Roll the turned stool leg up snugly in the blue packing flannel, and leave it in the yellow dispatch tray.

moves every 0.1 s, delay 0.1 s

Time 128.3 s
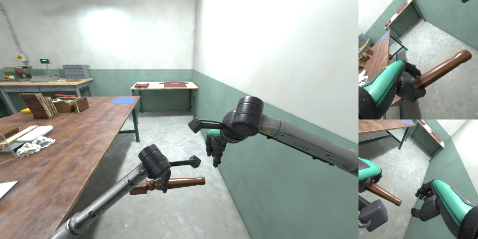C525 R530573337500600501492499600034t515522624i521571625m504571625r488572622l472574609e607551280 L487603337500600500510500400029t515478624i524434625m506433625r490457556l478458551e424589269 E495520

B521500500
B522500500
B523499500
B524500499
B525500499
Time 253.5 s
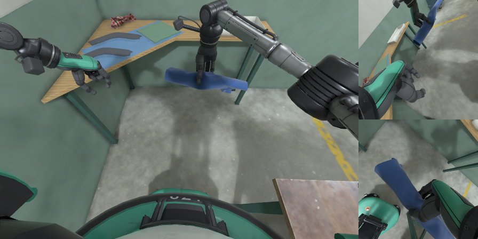C556 R522591359494582443508557582027t520518625i519563627m504558627r487555622l472552609e572543296 L431580339500600500425500434020t515478624i516428625m506457574r490459566l479461560e374535250 E504552

B504501501
B503501501
B503501501
B503501500
B502501501
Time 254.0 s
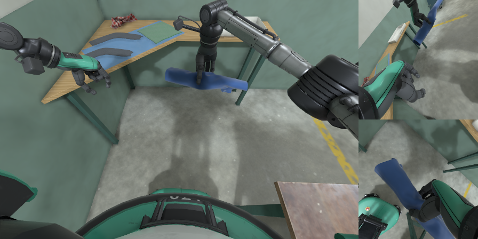C556 R522591359494582443508557582027t520518625i519563627m504558627r487555622l472552609e572543296 L431580339500600500425500434020t515478624i516428625m506457574r490459566l479461560e374535250 E504552

B502500501
hold
B502501500
hold
hold
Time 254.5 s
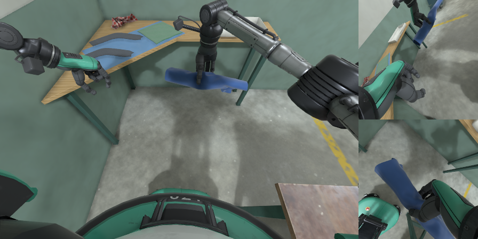C556 R522591359494582443508557582027t520518625i519563627m504558627r487555622l472552609e571543296 L431580339500600500425500434020t515478624i516428625m506457574r490459566l479461560e374535250 E504552

hold
B501500500
hold
B501500499
B502500498
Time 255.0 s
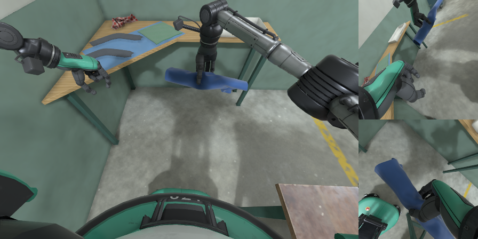C556 R522591359494582443508557582027t520518625i519563627m504558627r487555622l472552609e572543297 L431580339500600500425500434020t515478624i516428625m506457574r490459566l479461560e374535250 E504552

B504500496
B506500494
B507500492
B508500491
B509501490
